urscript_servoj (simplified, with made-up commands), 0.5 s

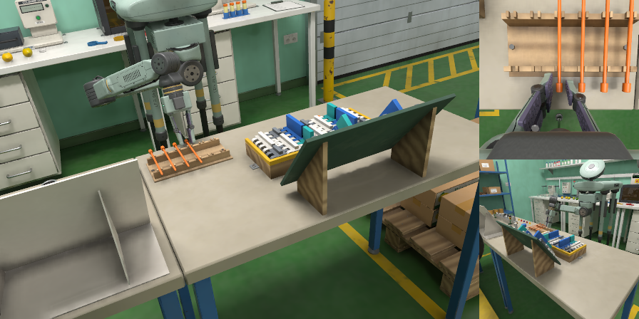R joints 84 90 -66 126 -89 95 -138, 645 -142 882, 34 0 -94, 0 -100 0, 24. Torso joints 551. Base. Camera 1792 -378 1462, -81 29 -51, 39 91 -10
servoj([1.4585, 1.5652, -1.1444, 2.1952, -1.5595, 1.6616, -2.4168])
rq_move(205)
set_torso([0.551])
set_base([0.000, 0.000, 0.0000])

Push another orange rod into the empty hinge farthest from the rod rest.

servoj([1.4603, 1.5635, -1.1456, 2.1978, -1.5611, 1.6608, -2.4162])
rq_move(255)
